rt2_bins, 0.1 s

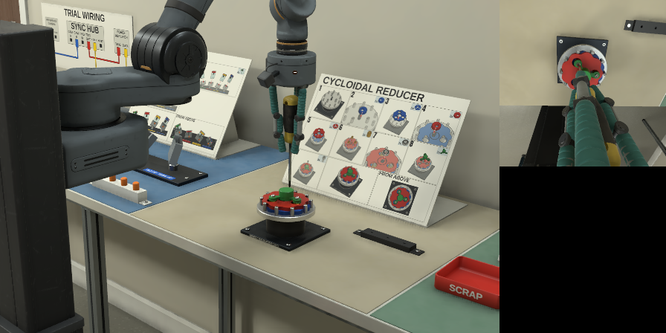R 509 -97 190, 0 -1 -100, 74 -67 1, 26. Base. Camera -650 -1079 655, 69 65 -32, 69 -72 1

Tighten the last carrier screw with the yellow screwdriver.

0 129 128 128 128 128 173 255 128 128 128
